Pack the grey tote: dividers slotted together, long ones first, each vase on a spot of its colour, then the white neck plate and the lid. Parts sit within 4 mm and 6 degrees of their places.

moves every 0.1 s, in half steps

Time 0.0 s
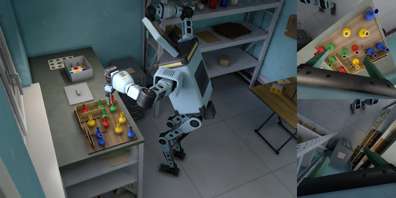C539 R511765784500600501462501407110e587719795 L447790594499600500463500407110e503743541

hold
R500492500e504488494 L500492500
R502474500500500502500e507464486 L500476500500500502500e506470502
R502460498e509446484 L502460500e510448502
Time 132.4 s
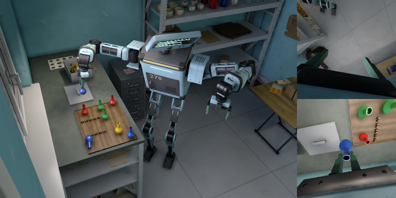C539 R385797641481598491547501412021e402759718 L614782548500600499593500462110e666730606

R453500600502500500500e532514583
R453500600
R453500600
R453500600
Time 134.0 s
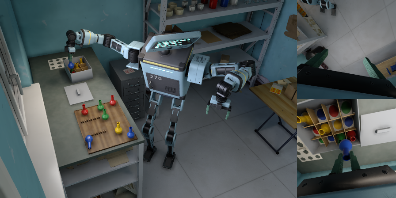C539 R343797728482598492547502412021e425764753 L614782548500600499593500462110e666730606

R456502590
R462502578
R471504557500500502500
R482504533
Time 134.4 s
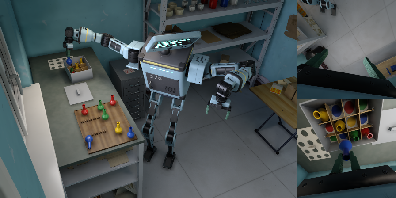C539 R336798743481598492547502412021e422762750 L614782548500600499593500462110e666730606

R491502514
hold
hold
hold
hold
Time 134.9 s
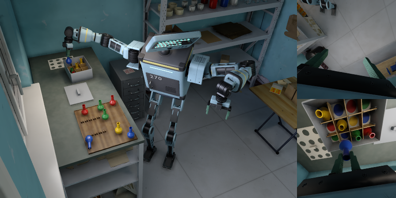C539 R335798744481598492547502412021e421761749 L614782548500600499593500462110e665730606

R500512500
R498530502
R498554502
R500574500
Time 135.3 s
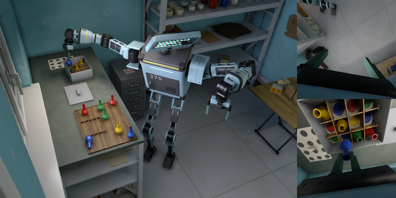C539 R335804745481598492547502412021e421764750 L614782548500600499593500462110e665730606

R500582500
R500576500
R500558500
R500538500
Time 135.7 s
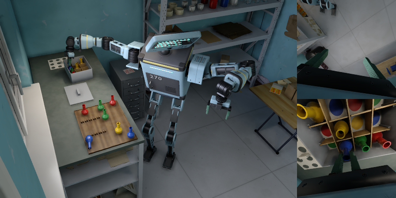C539 R335821745481598492547502412021e423769751 L614782548500600499593500462110e665730606

R500526500e498516498
R500518500
R500510500
hold
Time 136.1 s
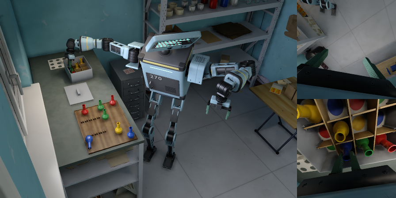C539 R335825745481598492547502412021e423771750 L614782548500600499593500462110e665730606

hold
R500502500500500498510
R500502500500500498509
hold
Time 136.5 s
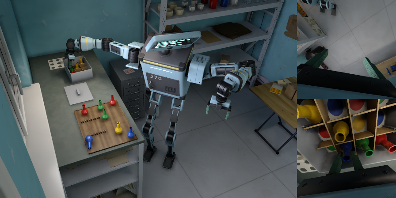C539 R335825745481598492547502412030e422771750 L614782548500600499593500462110e665730606

hold
R500492500
R500480500
R504466496
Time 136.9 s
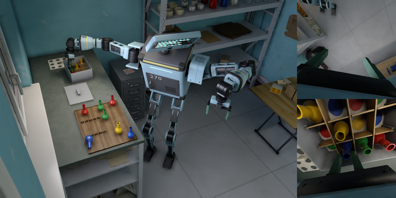C539 R335822745482598492547502412030e422770750 L614782548500600499593500462110e665730606

R511452485
R524456467
R541476442502500498500
R554492423
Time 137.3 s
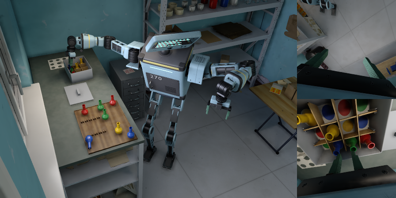C539 R342815735482598493547502412030e426768754 L614782548500600499593500462110e665730606

R560500415502500496500e527508521
R562502411e521510515
R562500409500500496500e510506508
R562500411502500496503e506504504
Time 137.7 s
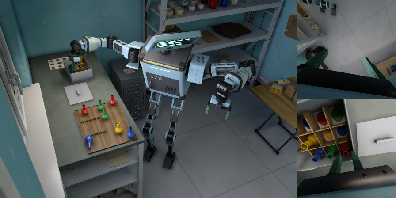C539 R353815718483598493547502412030e430769757 L614782548500600499593500462110e665730606

R562502411502500496500e498502498
R562502409500500496500e490498492
R562500409500500496500e485498489
R562500409e479498483
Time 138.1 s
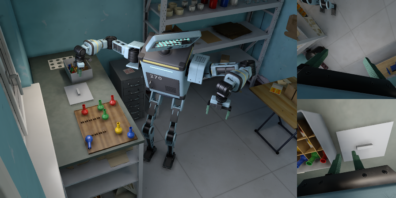C539 R369815696485599495546502411033e429769756 L614782548500600500593500462110e665730606

R562500411502500496500e473498477
R560498409e467494472
R560502411500500496500e464492468
R562500411500500496500e458490458
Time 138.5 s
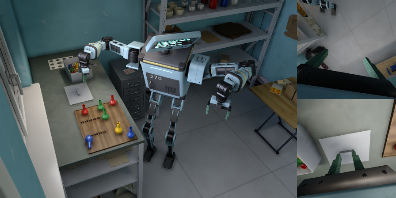C539 R380815679487599495546502411033e422768750 L614782548500600499593500462110e665730606

R562500411502498496500e454490450
R562498409502498496503e451486444
R562502411e451486434
R562500409
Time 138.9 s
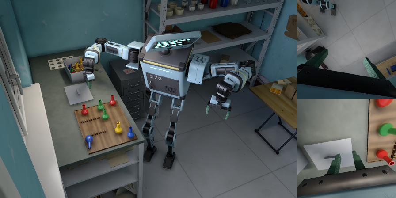C539 R396815657490599496547502412036e411765738 L614782548500600500593500462110e665730606

R562498409500500496500
R562498411
R560500411500500496500
R562500411
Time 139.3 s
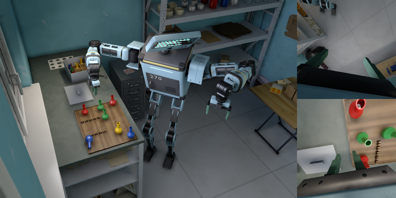C539 R407815640492600497547501412036e402761718 L614782548500600499593500462110e665730606

R562500409502500498500
R562500409502500498500e481480385
R562498411500500496500e491476388
R562498411500500496500
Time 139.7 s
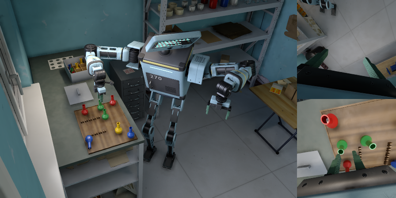C539 R423815618494600498547501412036e397757694 L614782548500600500593500462110e665730606

R562500411
R562498411500500498500
R562500411500500496500
R562500411500500496503
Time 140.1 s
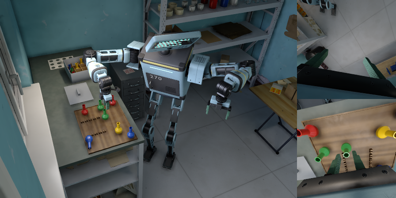C539 R434815601496600499547501412036e400755670 L614782548500600499593500462110e665730606

R562500411e539490396
R562498411500500498500e544490404
R562498409500500496500e550494408
R560502415
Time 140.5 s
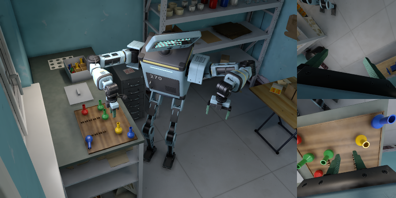C539 R449815579498600500547500412039e410753648 L614782548500600499593500462110e665730606

R556500421500500498500
R543500438500500498500
R528506461
R513506479
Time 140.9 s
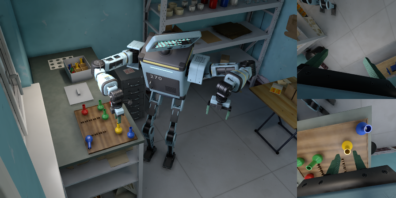C539 R458816567499600500547500411039e420755635 L614782548500600499593500462110e665730606

hold
hold
hold
R500500500
R500502500
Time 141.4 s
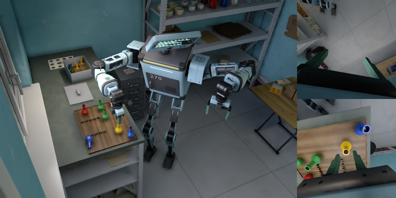C539 R458816567499600500547500412039e420755634 L614782548500600499593500462110e665730606

R500510502
R500518502
R500530502
R500536500
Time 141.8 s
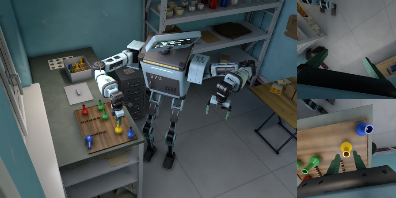C539 R458821567499600500547500412039e420757634 L614782548500600499593500462110e666730606

R500532500
R498522500
R500514500
R500506500
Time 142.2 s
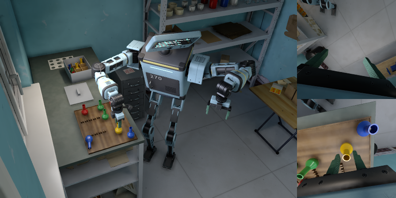C539 R458825567499600500547500412039e420760634 L614782548500600499593500462110e665730606

hold
R500500500500500500461
hold
hold
hold
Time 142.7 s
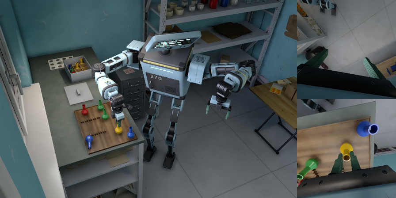C539 R458825567499600500547500412022e420760634 L614782548500600499593500462110e665730606

hold
hold
R500486500e500486500
R500470502
R498444506
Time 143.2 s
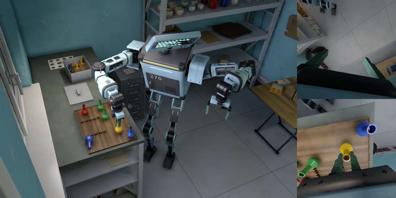C539 R458822567499600500547500412022e420757634 L614782548500600500593500462110e665730606

R491424516
R480414535
R468420554502498500500e464458552
R457434572
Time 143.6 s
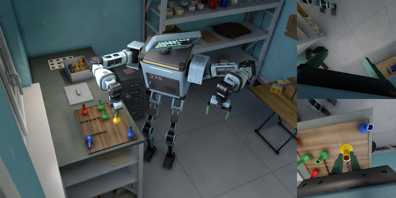C539 R454805574499600499547500412022e415749641 L614782548500600499593500462110e665730606

R452452582
R446470589
R444480593
R444490595
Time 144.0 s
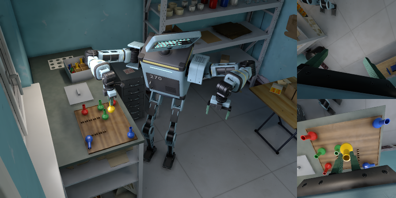C539 R444798590499600500547500412022e404748660 L614782548500600500593500462110e666730606

R444496595e467504602
R444500593
R444500593
R442500595
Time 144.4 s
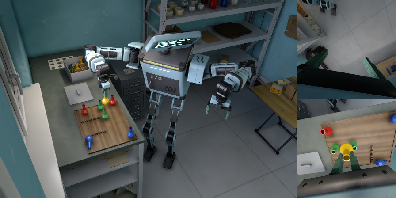C539 R431797614499600500547500412022e398750683 L614782548500600499593500462110e666730606

R442500595
R444502595
R444500593
R444500593
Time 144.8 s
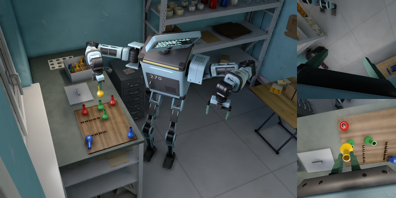C539 R420797632499600500547500412022e399756707 L614782548500600499593500462110e666730606

R444500593
R444500595502500500500
R446500595
R446500593e540532580
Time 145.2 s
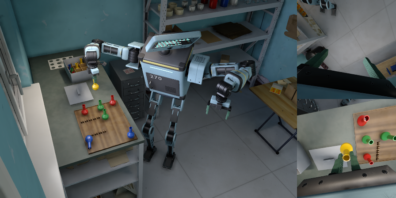C539 R406797655500600501547501412022e406762729 L614782548500600499593500462110e666730606

R444502593e546524576
R444502593e552502576
R444500593e554482574
R444500595e553470564
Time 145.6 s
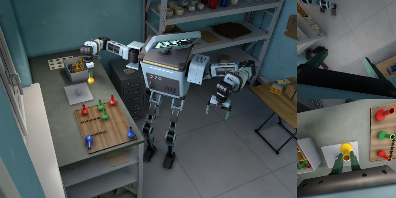C539 R394797675500600501547501412022e417764745 L614782548500600500593500463110e665730606

R444498593e553456556
R444500593e550448546
R444498593
R444498593
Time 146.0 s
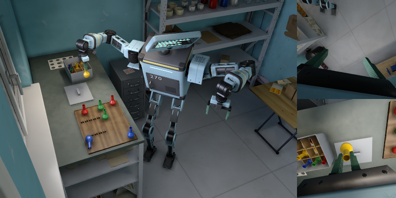C539 R382797695500600501547501412021e428755756 L614782548500600500593500462110e665730606

R444500593
R444502593
R446502593e512502509
R446500591e504504504
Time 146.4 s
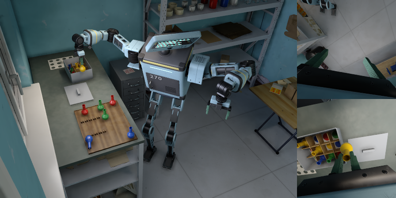C539 R370797716500600502547502412021e432754759 L614782548500600499593500462110e666730606

R446500589
R450504584
R455504574
R466504552
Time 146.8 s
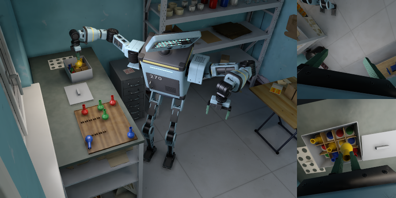C539 R359797735500600502547502412021e431754758 L614782548500600499593500462110e666730606

R479506531
R491504512
R498500502500502500500
R500500498
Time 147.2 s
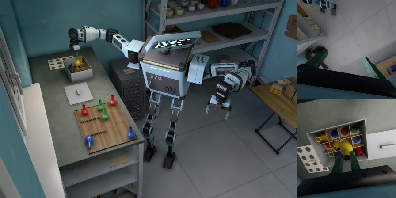C539 R356798739500600502547502412021e430754758 L614782548500600499593500462110e665730606

R500500498
hold
hold
R500512498500498500500
R500530498
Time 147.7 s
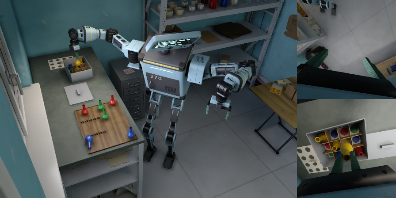C539 R356799739500600502547502412021e430754758 L614782548500600499593500462110e665730606

R500554500
R500574500
R498582500e500530502
R500578500e502530502
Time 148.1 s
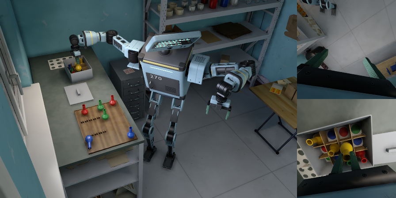C539 R356814739500600502547502412021e431759758 L614782548500600499593500462110e666730606

R500560500
R500540500
R500524498
R500518500
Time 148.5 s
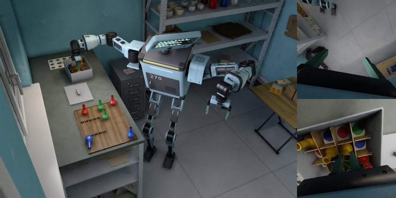C539 R356824738500600502547502412021e430762758 L614782548500600499593500462110e666730606

hold
R500502500
hold
hold
R500502500500500500510
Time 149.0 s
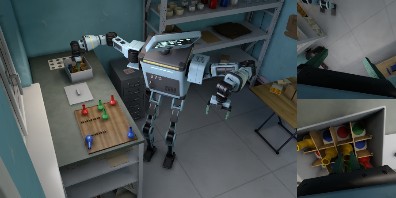C539 R356825738500600502547502412021e430762758 L614782548500600499593500462110e665730606

R500502500500500500509
hold
hold
R500492500
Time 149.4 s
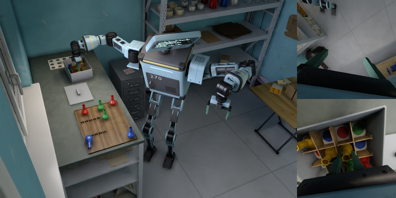C539 R356825738500600502547502412030e430762758 L614782548500600499593500462110e665730606

R500478500
R502460498
R506442494
R519444475
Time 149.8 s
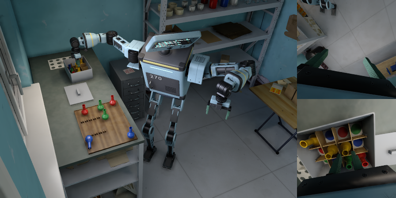C539 R357817738499600502547502412030e431759758 L614782548500600499593500462110e665730606

R536466448e517496511
R551486426
R558496413
R562500409
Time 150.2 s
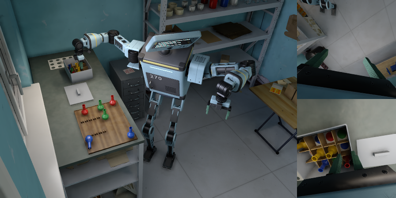C539 R368812721499600502547502412030e434758760 L614782548500600499593500462110e665730606

R564502409e500504500
R564500407498500498503e492506494
R564500407e483504489
R564500405e475502481
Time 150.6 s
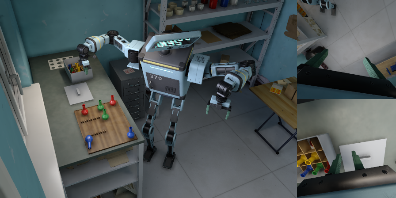C539 R382812701499600501547502412033e433759760 L614782548500600499593500462110e665730606

R564502405500500500500e469500475
R564500407e463502470
R562498407e456502464
R562500407e450500452
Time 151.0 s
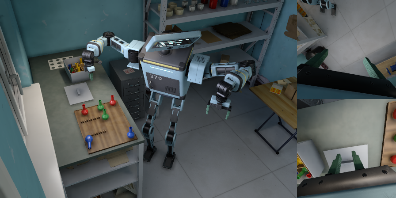C539 R394812683499600501547502412033e425759753 L614782548500600499593500462110e666730606

R562502407e445504443
R564500407
R564498407
R564500407
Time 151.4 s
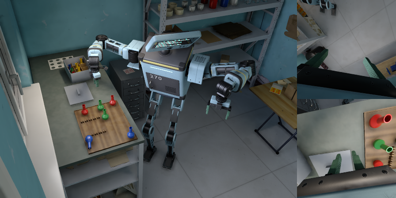C539 R410812660499600501547501412033e412759739 L614782548500600499593500462110e665730606

R562500407
R562500407500500500503
R564500407
R564500407
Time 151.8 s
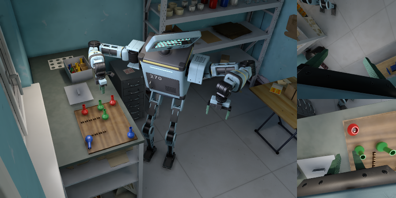C539 R422812642499600501547502412036e401760715 L614782548500600499593500462110e665730606

R562500407
R562500407e486502375
R564500407
R564498407
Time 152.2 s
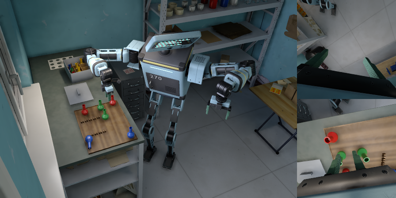C539 R435812622499600501547502412036e397761688 L614782548500600499593500462110e665730606

R564498407
R564498407
R564500409e533498390
R564500409498500500503e539494398
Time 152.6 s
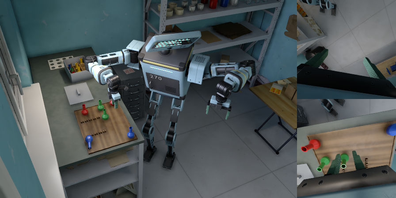C539 R449812602499600501547502412036e403762662 L614782548500600499593500462110e665730606

R562500407e547496400
R562500407
R564500407498500498500
R564498407
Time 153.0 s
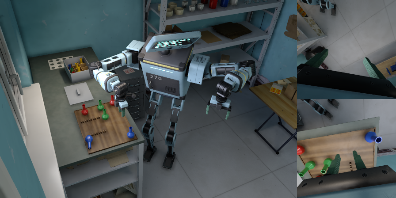C539 R465812579500600501547501412039e414762640 L614782548500600499593500462110e665730606

R564500409
R562502413
R556504419e575494438
R541510438
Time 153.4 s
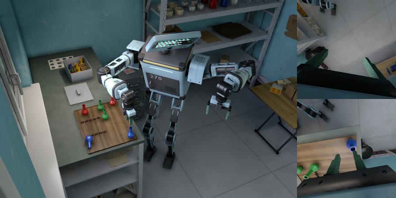C539 R478813561500600501547501412039e431762624 L614782548500600499593500462110e665730606

R520518463
R505522486
R500510496
hold
